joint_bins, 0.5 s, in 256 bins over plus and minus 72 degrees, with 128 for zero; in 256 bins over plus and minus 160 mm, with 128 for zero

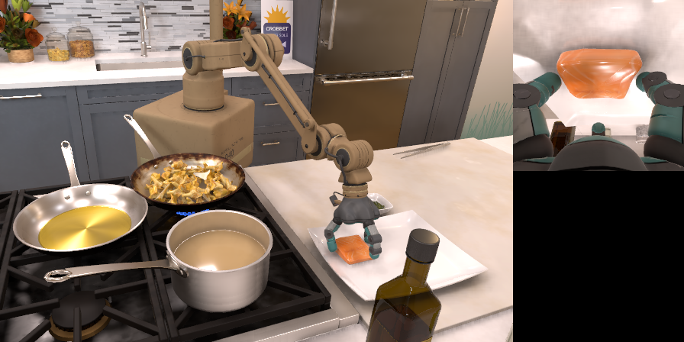R joints 31 78 121 -5 71 -46, 718 -439 56, 24 -24 -94, 94 29 17, 101, tips 0 -61 119, 53 31 120, -53 31 120. Torso joints 277. Camera 803 -1307 653, -35 83 -44, 91 40 4

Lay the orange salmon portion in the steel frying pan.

127 131 128 128 128 129 195 128 128 128 128 128 128 128 128 128 128
